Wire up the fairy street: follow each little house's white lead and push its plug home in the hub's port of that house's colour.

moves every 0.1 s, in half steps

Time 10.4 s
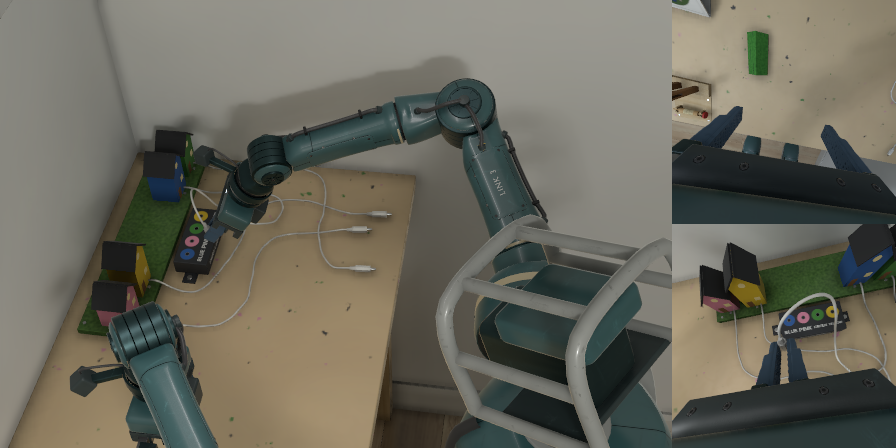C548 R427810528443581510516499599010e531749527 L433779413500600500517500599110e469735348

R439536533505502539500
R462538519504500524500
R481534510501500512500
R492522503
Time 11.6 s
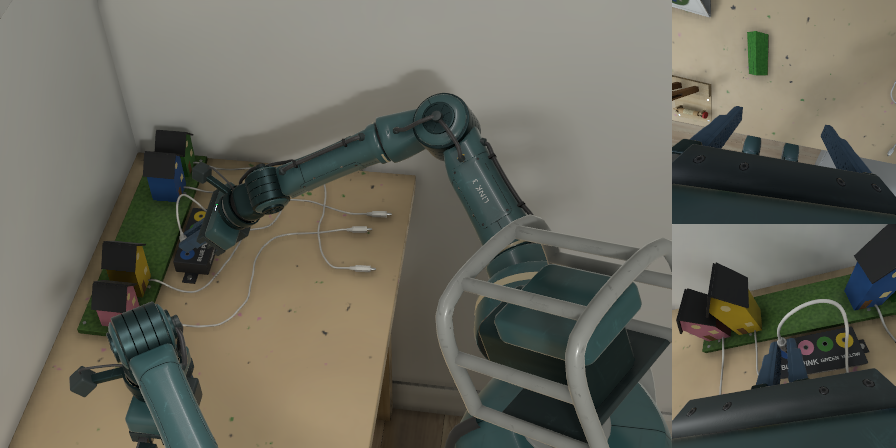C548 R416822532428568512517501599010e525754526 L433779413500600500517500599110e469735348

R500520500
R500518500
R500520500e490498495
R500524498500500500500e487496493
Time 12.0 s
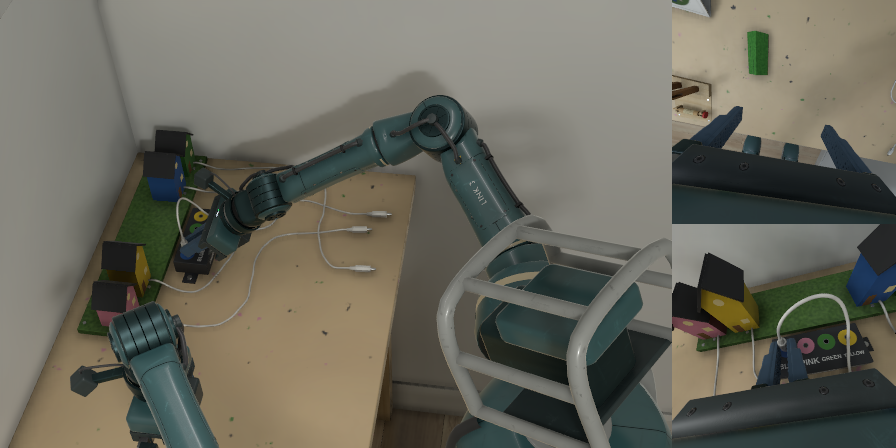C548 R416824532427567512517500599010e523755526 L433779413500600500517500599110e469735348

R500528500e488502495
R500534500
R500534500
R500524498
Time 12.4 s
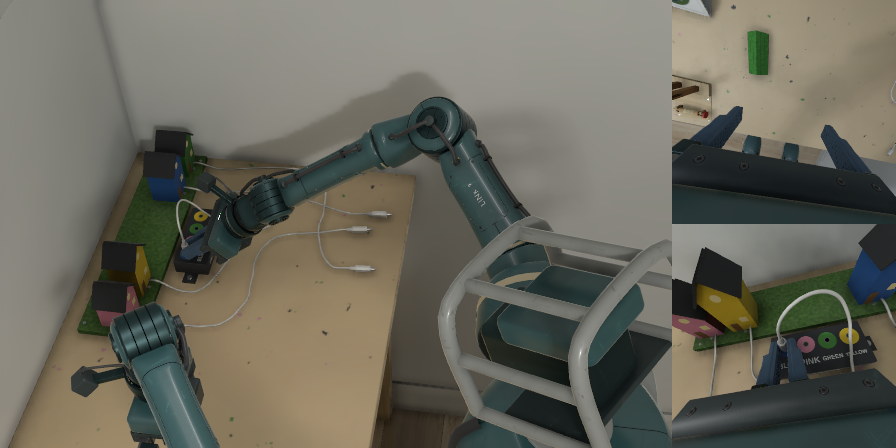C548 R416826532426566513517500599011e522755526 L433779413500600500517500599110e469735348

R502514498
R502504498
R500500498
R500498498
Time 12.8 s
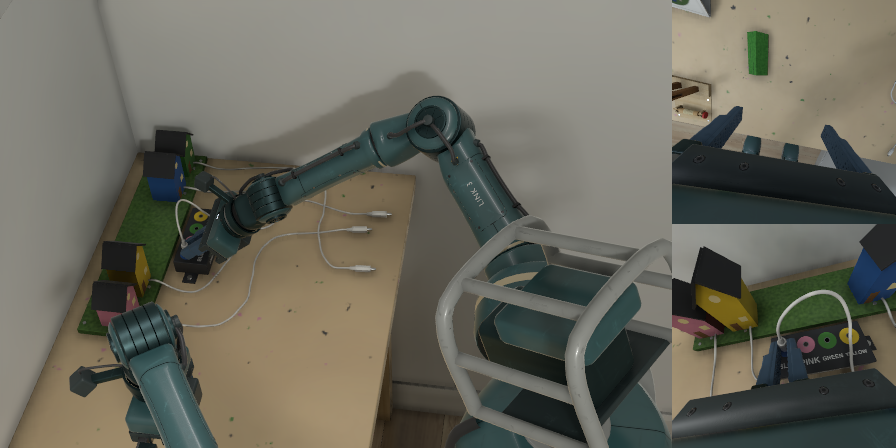C548 R416826532427568512517500599010e522754525 L433779413500600500517500599110e469735348

hold
hold
R500498498500500500510
hold
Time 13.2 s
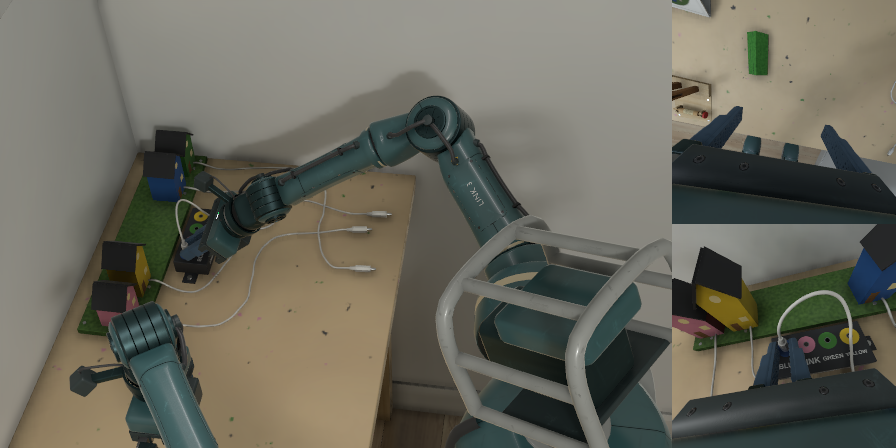C548 R416826532428568512517500599019e522754525 L433779413500600500517500599110e469735348

hold
hold
R508494499
R520484498500500498500
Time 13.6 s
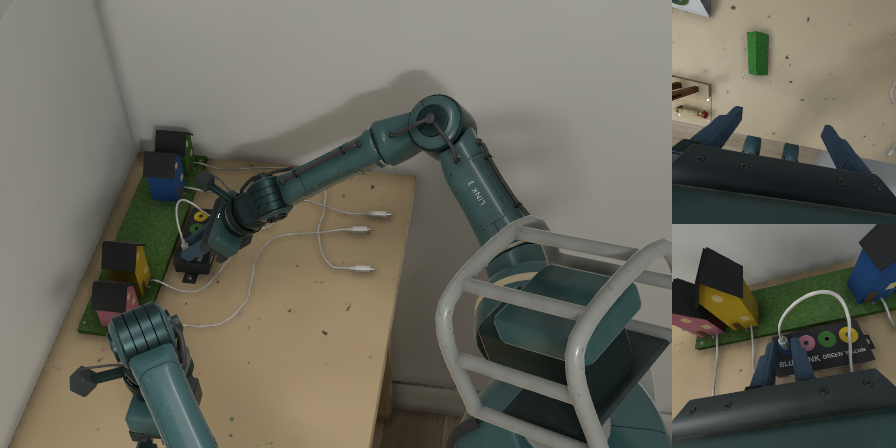C548 R417825532428568512517500599020e523754526 L433779413500600500517500599110e469735348

R536470497499500490500
R551460494498500476500
R565454491495498463500
R579454489494496455500
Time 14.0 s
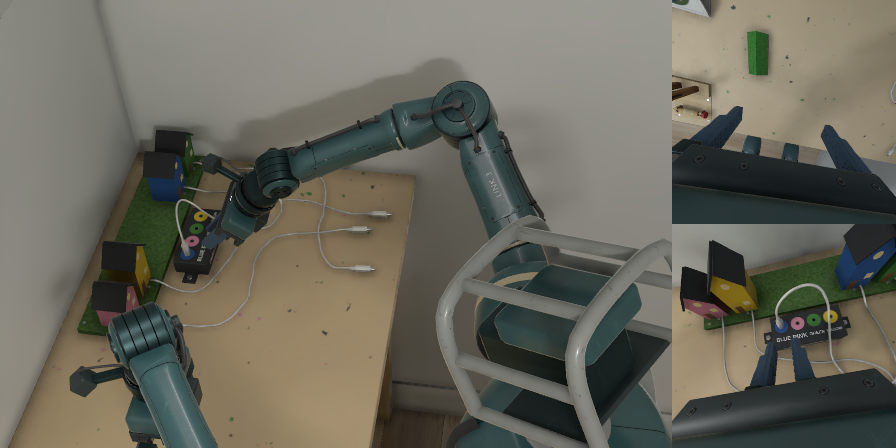C548 R429816531442581510516499599020e531749527 L433779413500600500517500599110e469735348

R585460487494496451513
R587466489494496449500
R585476491494496447500
R585482493494496447500
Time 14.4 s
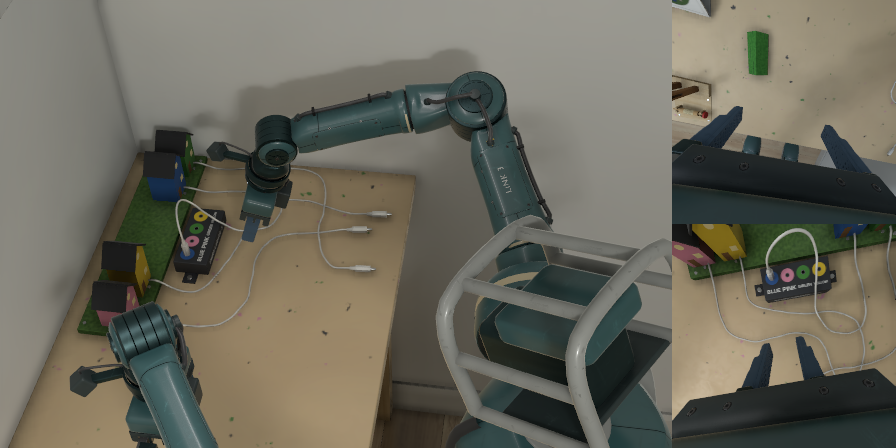C548 R448810529475597506512497599033e535745526 L433779413500600500517500599110e469735348

R583488493494498449500
R583496493494498449500
R583504495494498447500
R581510497494496447500
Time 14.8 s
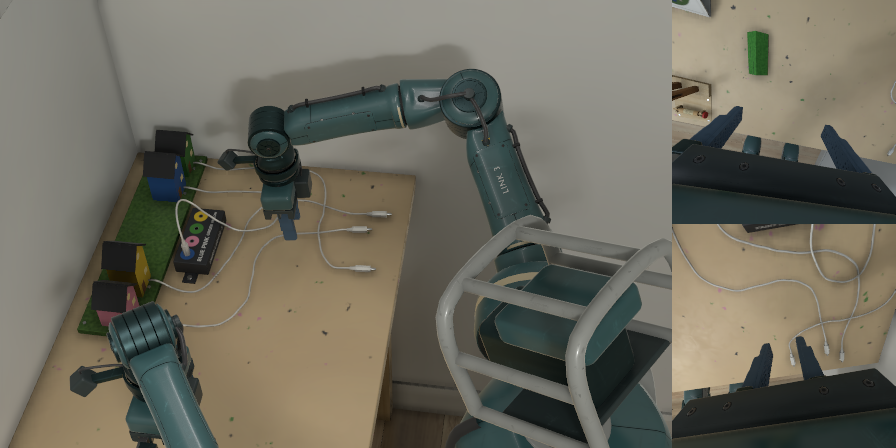C548 R466809528512599502509497600033e533741524 L433779413500600500517500599110e469735348

R581516497494496449500
R579522497494498449500
R579532497494498449500
R574542498496498450500
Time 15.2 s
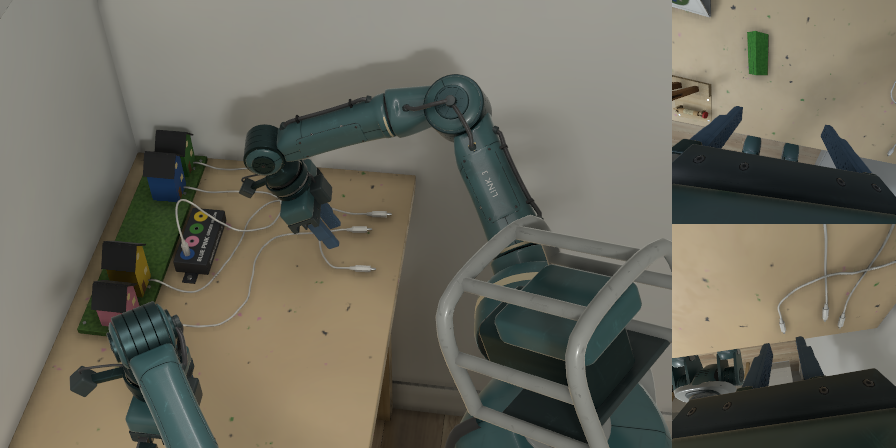C548 R483815527548588499506498600033e528742522 L433779413500600500517500599110e469735348

R566548498496496455500
R548548498497498466500
R530542501498498476500
R514534501497498486500
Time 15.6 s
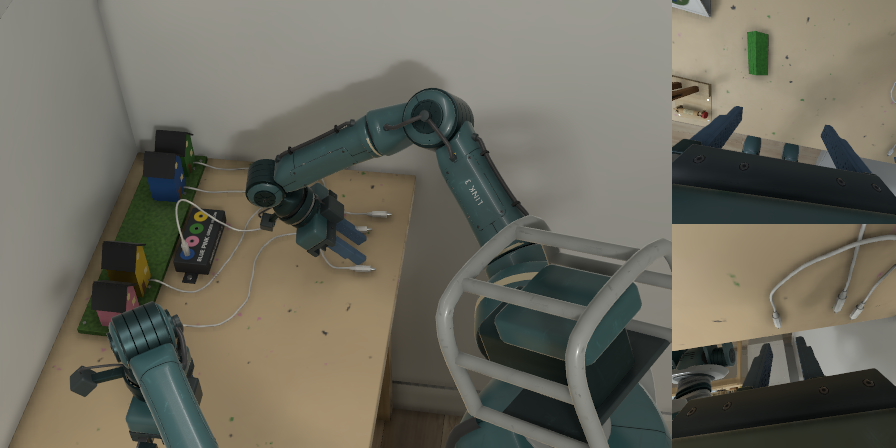C548 R492825527567574498503500600033e521747522 L433779413500600500517500599110e469735348

R506522499499500494500
R500512500
hold
hold
hold
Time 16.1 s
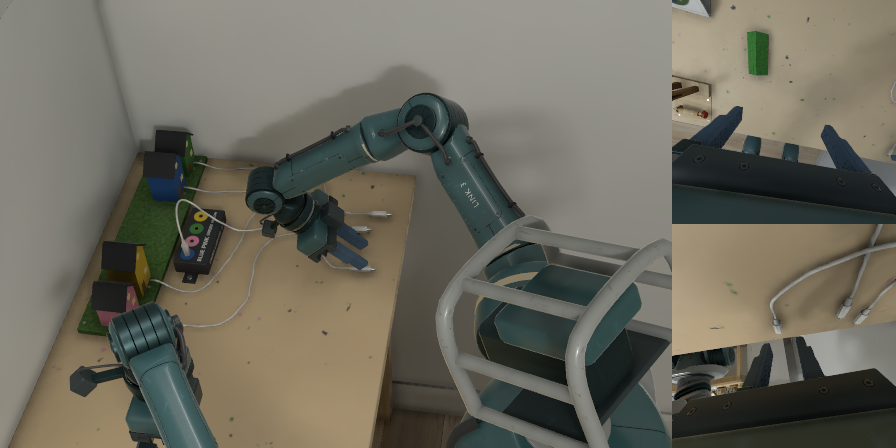C548 R492827527568573498504500600033e519749522 L433779413500600500517500599110e469735348

R500512496500504500492
R499526494500510500500
R498532496500510500500
R498528498500506500500
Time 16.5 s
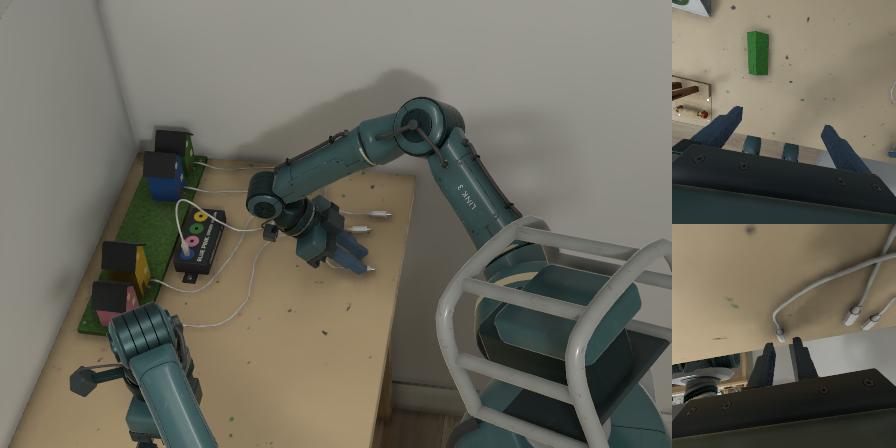C548 R492831526568573494509500600025e518751522 L433779413500600500517500599110e469735348

R500520500
R500510500
hold
hold
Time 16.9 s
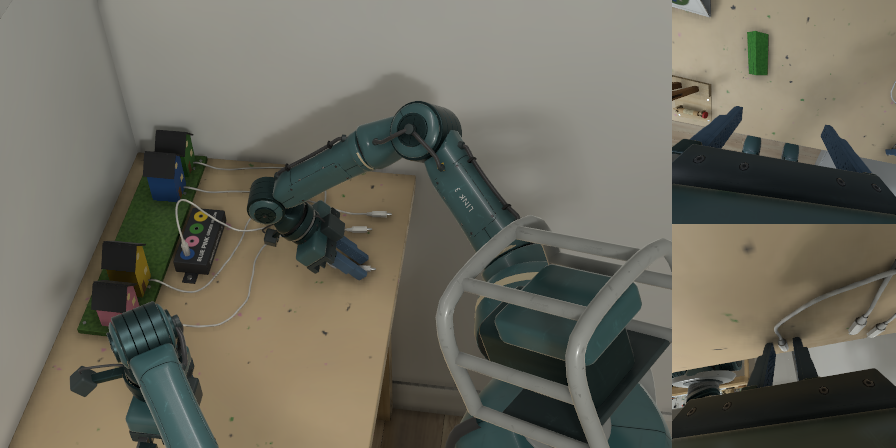C548 R492834526568573493510500600025e517753522 L433779413500600500517500599110e469735348

R500500500500500500474
hold
hold
hold
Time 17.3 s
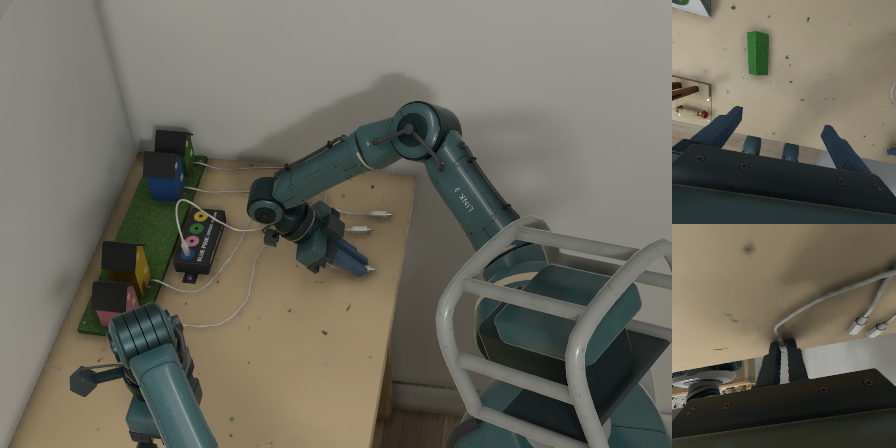C548 R492834526568573493510500600011e517753522 L433779413500600500517500599110e469735348

hold
hold
R496484502499500506500
R490464503501502512500
R471446508504502524500
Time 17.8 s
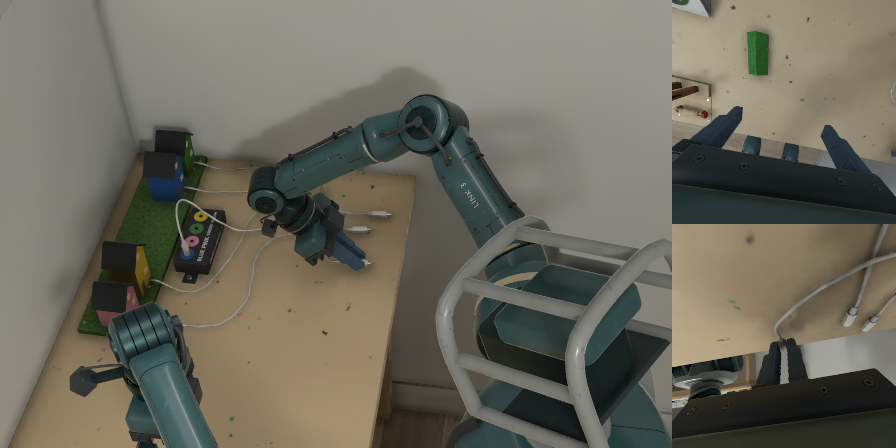C548 R490829527563578493511500599011e519750523 L433779413500600500517500599110e469735348

R451436516505502535500
R430438520506502543500
R416446523508502549500
R412456525510502553500
